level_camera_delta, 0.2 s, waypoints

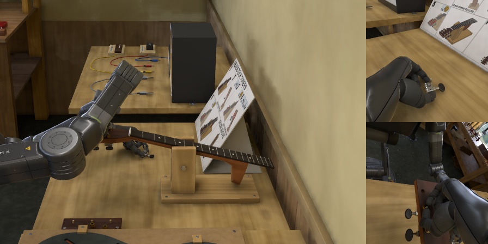R -243 672 1467, 0 100 0, -89 -1 46, 1, tips 17 35 106, 18 59 108, 7 44 74, -10 41 66, -21 39 60. L -121 851 1743, 65 72 -25, -37 0 -93, 11, tips 15 -29 125, 15 -67 125, 6 -43 74, -10 -41 66, -21 -39 59. Base. Camera 865, 1 39 92, 100 -2 0

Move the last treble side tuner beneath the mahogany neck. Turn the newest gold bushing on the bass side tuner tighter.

R499500501499484500499t501501498i501497498m500500499r500500499l500500499 L500500501500500500489t500490497i501510497m500500498r500500498l500500498 B500500500
